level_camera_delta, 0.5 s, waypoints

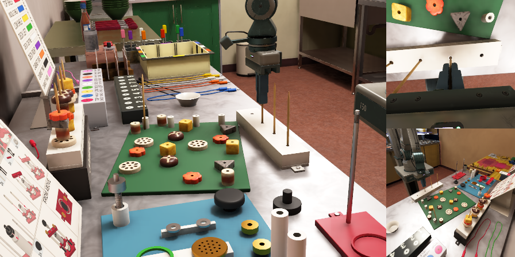R 153 322 1055, 1 100 0, -21 0 98, 4. Base. Camera 422, -2 35 94, 100 5 0

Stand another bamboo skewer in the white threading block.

R500502500500500500526
